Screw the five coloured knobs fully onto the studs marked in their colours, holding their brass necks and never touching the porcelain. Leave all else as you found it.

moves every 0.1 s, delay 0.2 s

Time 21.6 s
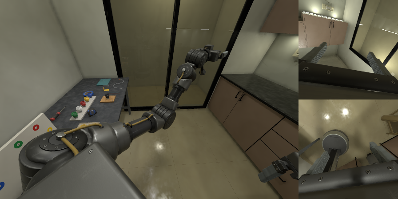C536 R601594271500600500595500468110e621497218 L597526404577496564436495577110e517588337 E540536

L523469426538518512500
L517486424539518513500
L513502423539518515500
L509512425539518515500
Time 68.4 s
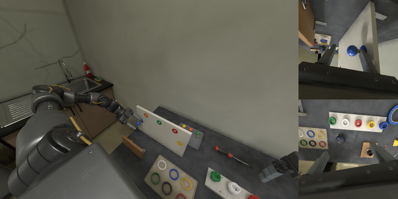C536 R601594271500600500595500468110e622497218 L480641367575563479539483590064e387564341 E540536

L491512506
L496513502
L504509497
L508503494
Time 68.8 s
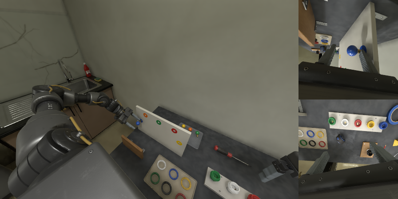C536 R600594271500600500595500468110e621497218 L478642368575562478540484590064e387564342 E540536

L510499492
L510498492
hold
hold
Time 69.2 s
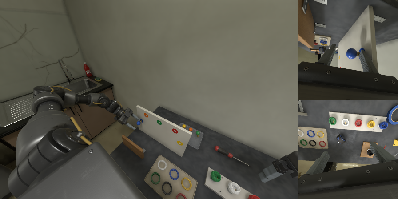C536 R601594271500600500595500468110e622497218 L479643368576562479539483590064e388565342 E540536

L507502494
hold
L508500493
L510497491
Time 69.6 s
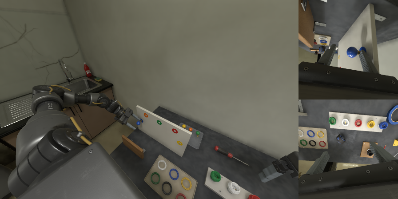C536 R601594271500600500595500468110e622497218 L480642367576562480539483591064e388564342 E540536

L509494492
L504493496
L498498501
L492507505
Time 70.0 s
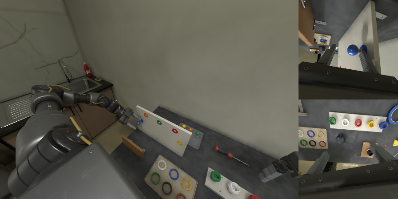C536 R601594271500600500595500468110e622497218 L480640366575562480539483591064e387563341 E540536

L492513505
L499512499
R499500501 L505506495
L509500492
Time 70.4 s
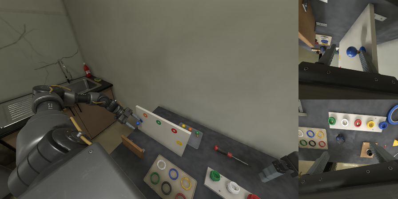C536 R600594271500600500595500468110e621497218 L478642368575562478540484590064e387565342 E540536

R502501499 L510498492
L509498492
hold
L507502494
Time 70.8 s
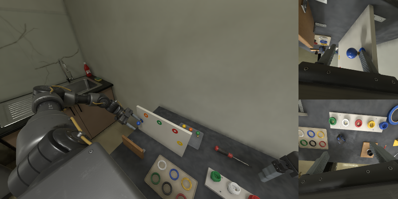C536 R601594271500600500595500468110e622497218 L479642367576562479539483591064e388564341 E540536

hold
hold
L508499492
L510495491
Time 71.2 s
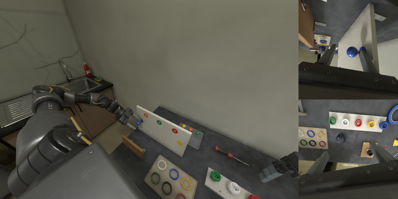C536 R601594271500600500595500468110e622497218 L480642367576562480539483591064e388564342 E540536

L507492494
L502493497
L496502502
L491511506
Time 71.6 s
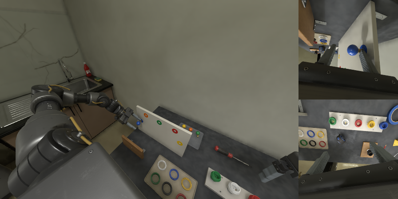C536 R601594271500600500595500468110e622496217 L480640366575563480538483591064e387563341 E540536

L495514503
R499500502 L502510498
R500500501 L507503494
L508500492
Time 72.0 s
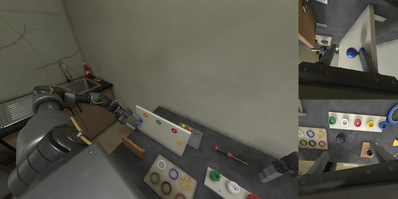C536 R600594271500600500595500468110e621496218 L478642368575562478540483590064e387565342 E540536

L509499492
hold
L508499492
R503501497
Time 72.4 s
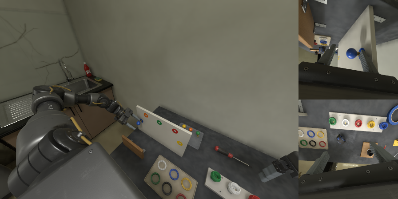C536 R601594271500600500595500468110e622497217 L479643367575563480539483591064e388564341 E540536

hold
L510498492
L512494490
R501500499 L510492491
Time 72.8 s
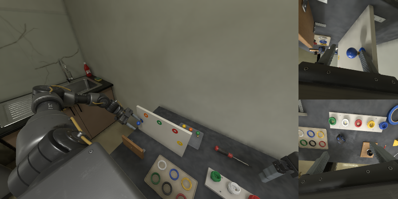C536 R601594271500600500595500468110e622497217 L479642367575563480538483591064e388564341 E540536

L505491495
L499497500
L493506505
L493514504
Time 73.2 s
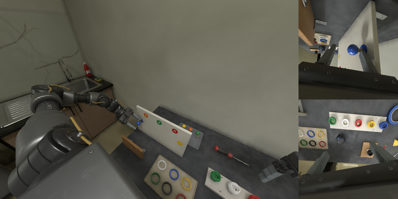C536 R601594271500600500595500468110e622496218 L480640366575563479539484591064e387563341 E540536

L502515497
R499500501 L509510492
L513504488
L515499487
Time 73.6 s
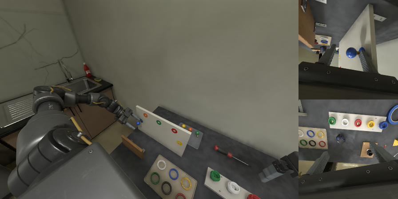C536 R601594271500600500595500468110e622497218 L479642368576562478540482590064e388565342 E540536

R504501500 L516496485
L516494486
R505501495 L512494488
L508494492
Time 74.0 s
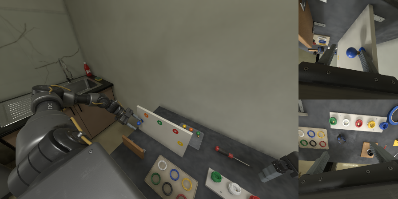C537 R601594271500600499595500468110e623497217 L481642366576563481537483591065e388564340 E540536

L503494496
R501500500 L497500500
L491509505
L492515504
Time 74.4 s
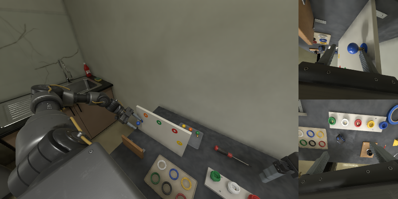C536 R601594271500600500595500468110e622497218 L480639367575563480539483591064e387563342 E540536

R499500502 L502515497
L510509491
L513504488
R503501500 L514501487
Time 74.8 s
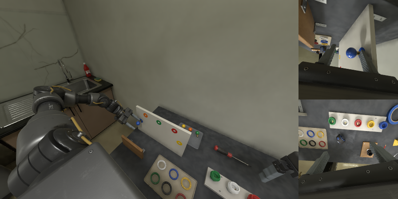C536 R601594271500600500595500468110e622497218 L479642368576561478540482590064e388565342 E540536

L513500487
L514500487
R504501496
hold
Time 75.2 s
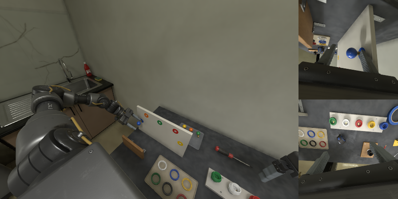C536 R601594271500600499595500468110e623497217 L480642367576562481537482591065e388564340 E540536

hold
L516499486
L517496485
L514494487
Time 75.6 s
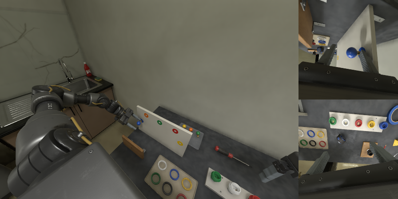C536 R601594271500600500595500468110e623497217 L480642367575563482536483592065e388564341 E540536

L510495490
R504501498 L504495494
L500494497
hold
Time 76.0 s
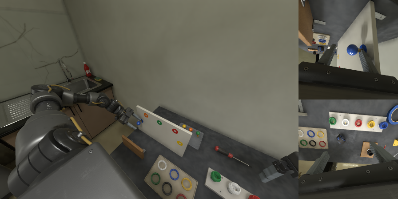C536 R601594271500600500595500468110e622497217 L481640366575563481537483591064e387563341 E540536

R499500500 L498498500
R498500501
R499500501
hold
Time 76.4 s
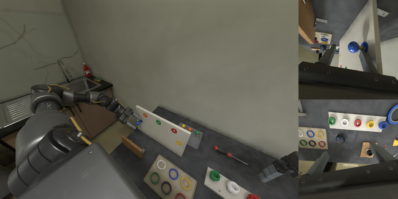C536 R600594271500600500595500468110e621497218 L480639366575562478540484590064e387563342 E540536

L495492499500501499500
L486479499501504498500
R500500498 L489466488505513494500
L505458468509526488500
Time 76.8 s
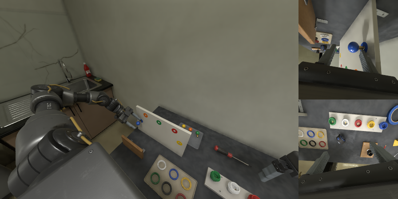C536 R600594271500600500595500468110e621497218 L479638366575562477541484590064e386562341 E540536

L520457454513536485500
L526460452516539486500
L527465458519539488500
L528468462522540490500
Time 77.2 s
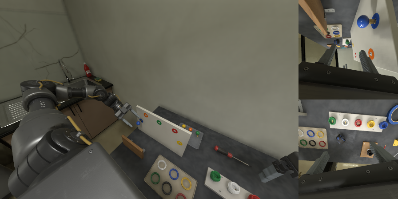C536 R601594271500600500595500468110e622497218 L480622356573555460563467570064e385558340 E540536

L528472469523539492500
L529476475524538494500e560520539
R501500500 L529481482525535496500e564500539
L528484487524531499500e562480534
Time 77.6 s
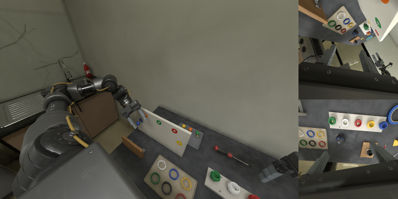C536 R600594271500600500595500468110e622497218 L491609340554561442581443515064e397568350 E540536

L527486490523527500500e556465527
L528487493524526501500e556450522
L530487497526527502500e563439515
L534487500529527505500e574430507
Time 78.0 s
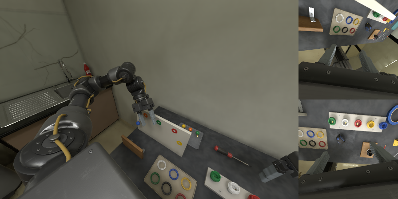C536 R600594271500600500595500468110e621497218 L502602334531579446573444460064e421562363 E540536

L538487502532527507500e582424495
L537487503532524508500e579425483
L529489503525518506500e561439476
L517492503516511504500e538460480
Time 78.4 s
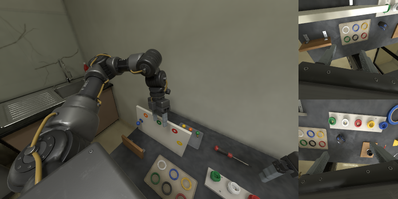C536 R601594271500600500595500468110e622497218 L516597334509596475551474418064e451535366 E540536

L506496502e517481489
L500500502502501500500
L499501502
hold
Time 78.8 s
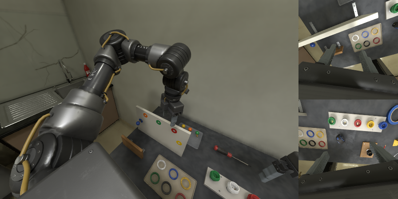C536 R600594271500600500595500468110e621497219 L524594335499600499536500407064e468516359 E540536

hold
hold
L500499499
L500500499
